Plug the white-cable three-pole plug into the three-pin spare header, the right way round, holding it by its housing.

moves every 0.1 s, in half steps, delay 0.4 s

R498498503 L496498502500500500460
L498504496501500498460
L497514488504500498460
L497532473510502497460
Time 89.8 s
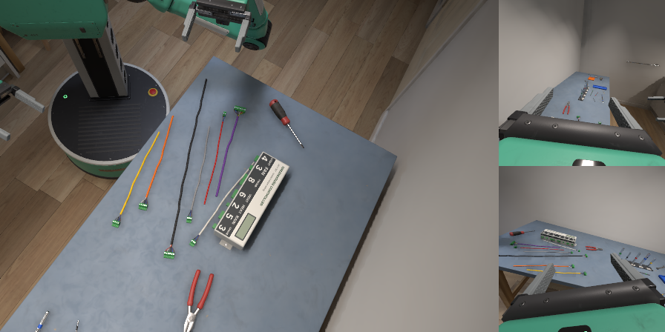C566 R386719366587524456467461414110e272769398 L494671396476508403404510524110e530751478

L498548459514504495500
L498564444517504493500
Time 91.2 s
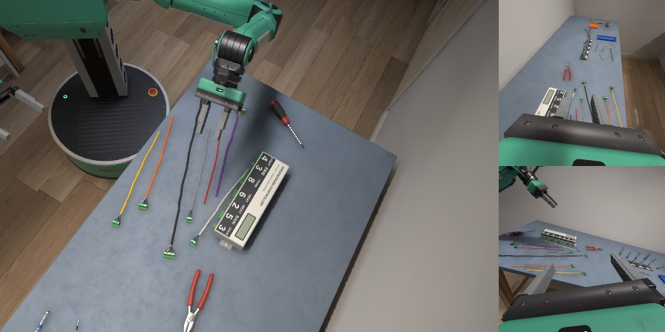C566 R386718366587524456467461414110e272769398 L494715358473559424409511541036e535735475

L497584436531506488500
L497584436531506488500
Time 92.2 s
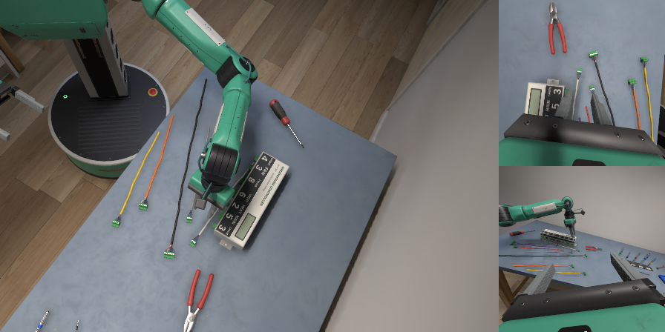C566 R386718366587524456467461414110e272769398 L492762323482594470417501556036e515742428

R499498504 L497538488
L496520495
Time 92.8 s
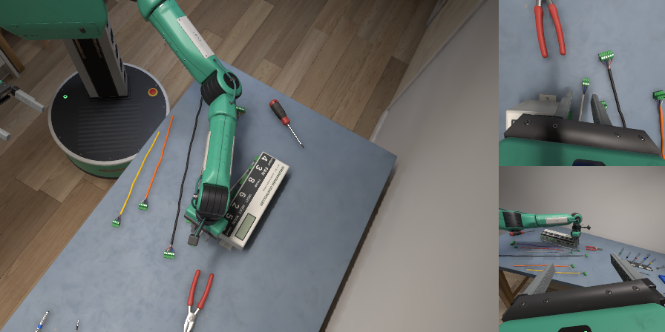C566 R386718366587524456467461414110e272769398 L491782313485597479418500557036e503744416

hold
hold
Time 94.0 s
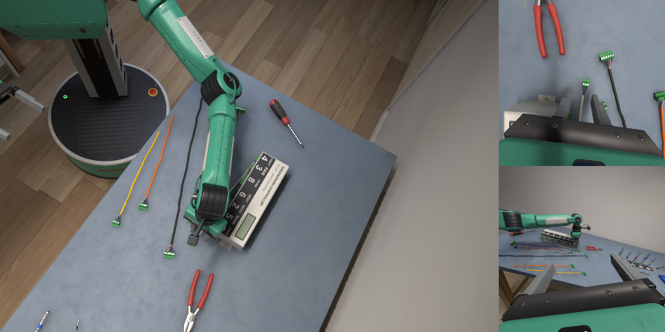C566 R386719366587524456467461414110e272769398 L491782313485597479418500557036e503745416

L486530495e480518490
L489530495
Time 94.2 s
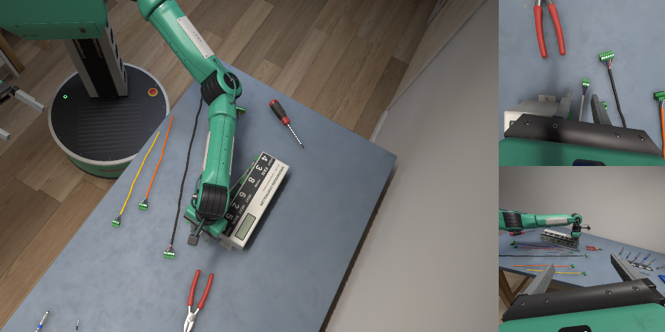C566 R386719366587524456467461414110e272769398 L490783313485597479418500557036e503744416

L491526496
L494516498
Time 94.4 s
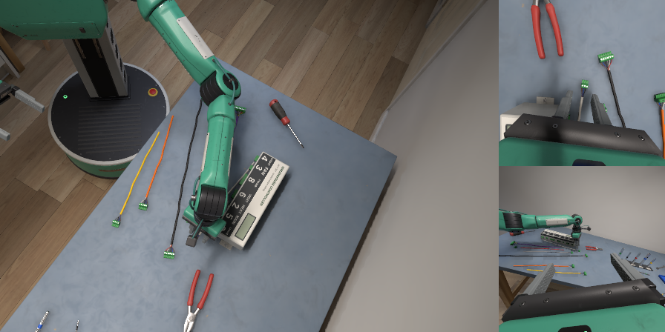C566 R386718366587524456467461414110e272769398 L489784312485597479418500557036e503745416

L497512500
hold
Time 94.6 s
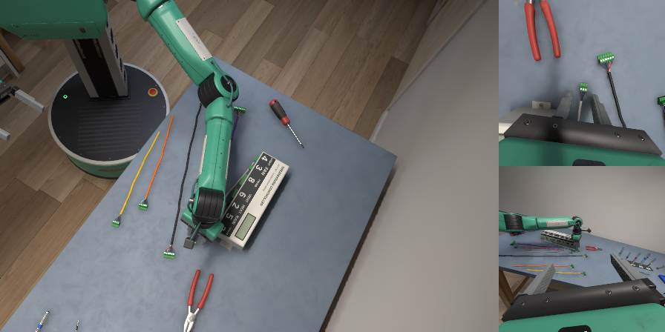C566 R386719366587524456467461414110e272769398 L488788311485597479418500558036e501746415

L499500502
hold
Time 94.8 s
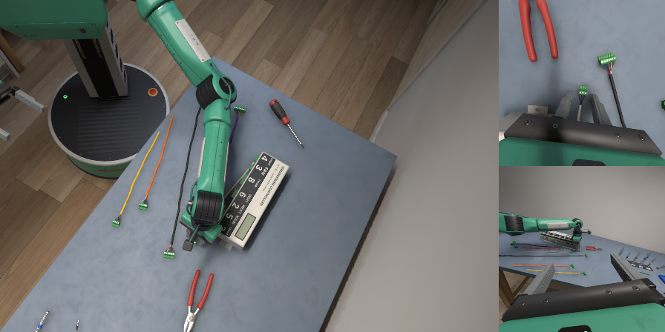C566 R386719366587524456467461414110e272769398 L487791311485597479418500558036e500748415

hold
L499498502500500500464
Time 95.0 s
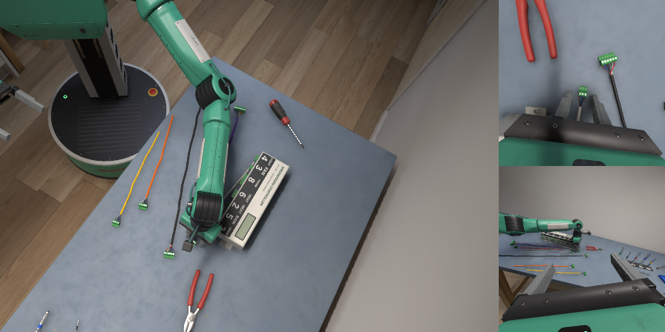C566 R386718366587524456467461414110e272769398 L487792310485597479418500558036e499748415

hold
hold
L499496502
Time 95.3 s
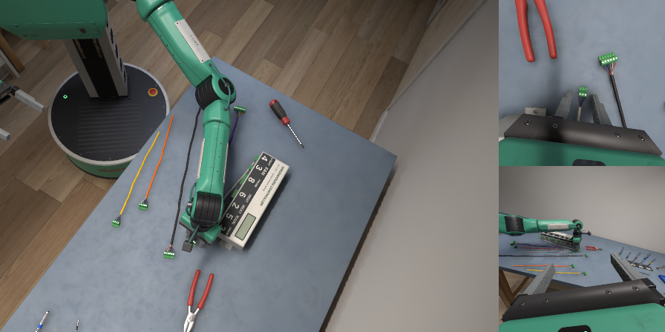C566 R386719366587524456467461414110e272769398 L487792310485597479418500558036e499749415

L498490503
L498480503
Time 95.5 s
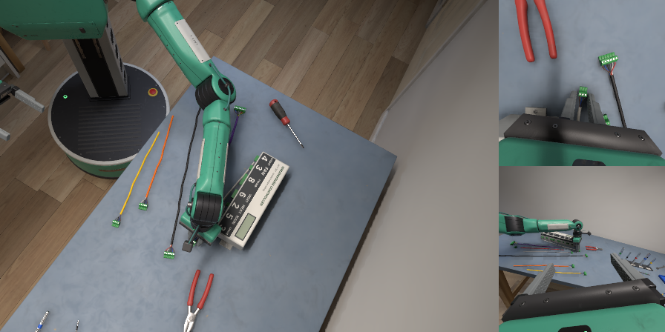C566 R386719366587524456467461414110e272769398 L487792310485597479418500558014e499748415

L498474503498494499500
L496472505498482499500
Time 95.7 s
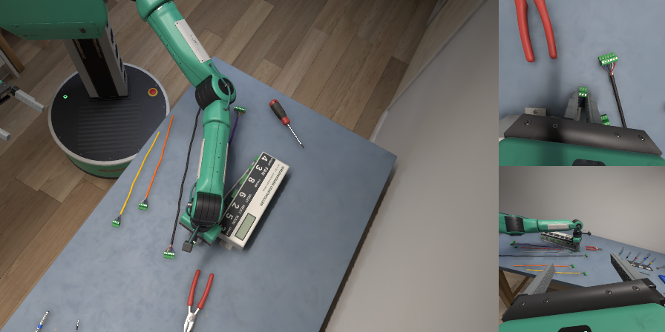C566 R386719366587524456467461414110e272769398 L487792310485597479418500558014e499748414

L496474505500472500500
L497474508500466500500
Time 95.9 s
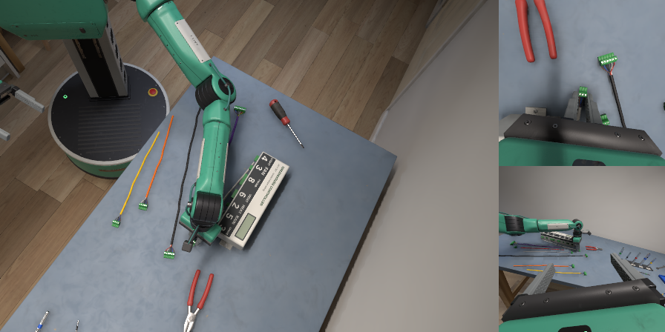C566 R386719366587524456467461414110e272769398 L487791310485597479418500558014e499748414

L497474508500464500500
L496474509500462500500
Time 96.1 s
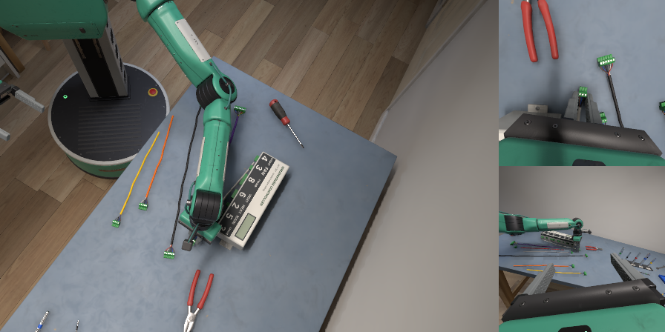C566 R386719366587524456467461414110e272769398 L487788311486597478416500555014e500748415

L496476509500462500500
L497478510501462498500
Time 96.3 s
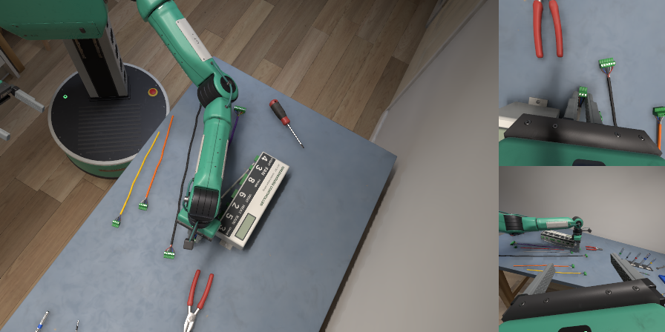C566 R386718366587524456467461414110e272769398 L487786311488597477411500545014e501747415

L498478513501462498500
L498478513498462499500
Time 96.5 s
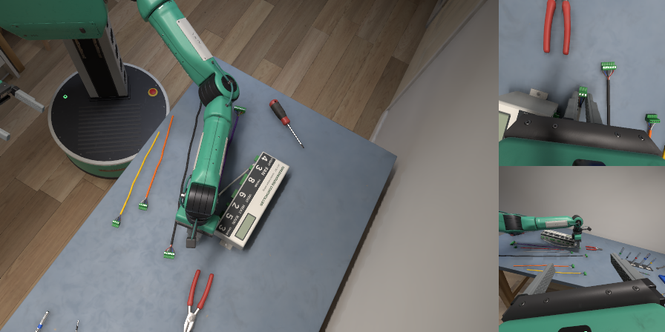C566 R386719366587524456467461414110e272769398 L486783312491597475405500532014e502747416

L498482516498460499500
L500484517500460500500e494510498
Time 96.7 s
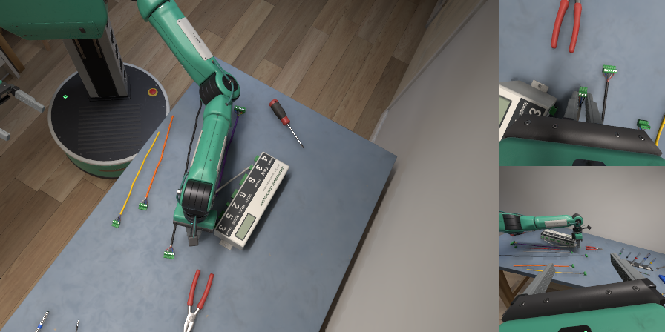C566 R386719366587524456467461414110e272769398 L486781313495597474402500519014e502747417

L499486519500462500500
L499490519501462498500
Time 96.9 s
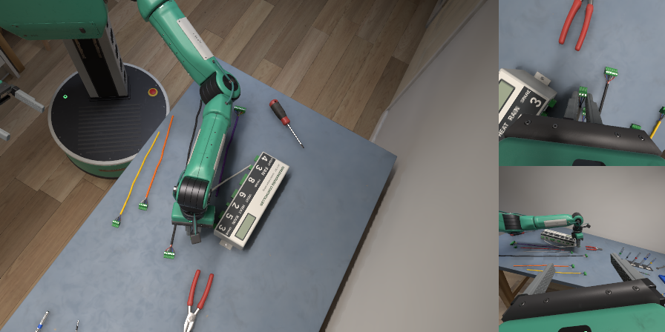C566 R386719366587524456467461414110e272769398 L486779314499597474400500505014e502747417

L502494521501462498500
L502498521500462500500
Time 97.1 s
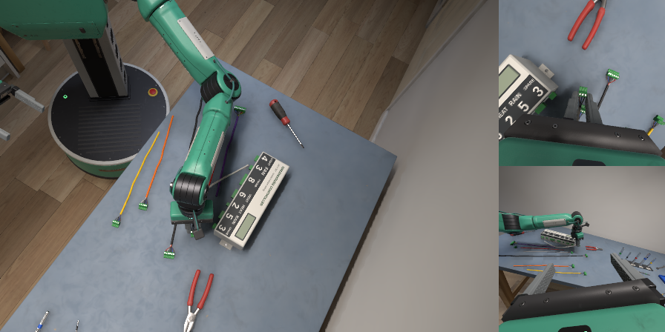C566 R386719366587524456467461414110e272769398 L486777315503596474401500490014e503748418

L505502521500462500500
L505506521500462500500
